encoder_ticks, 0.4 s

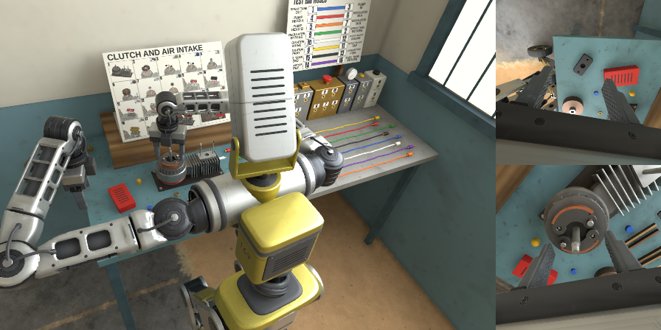R joints 95 -4 -90 71 -86 91 -74, 438 90 882, 0 0 -100, -51 -86 0, 69. L joints 125 91 -97 125 -73 113 -67, 284 375 975, 0 0 -100, 97 -26 0, 69. Torso joints 305. Base. Camera -421 362 1696, 60 -42 -68, -49 -87 10
3124,2006,1026,2861,1072,3089,1208,69,3472,3081,945,3468,1217,3335,1283,69,305,0,0,2048

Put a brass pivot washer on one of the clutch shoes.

3176,2158,1074,3023,1121,3149,1226,69,3472,3081,945,3468,1217,3335,1284,69,305,0,0,2048
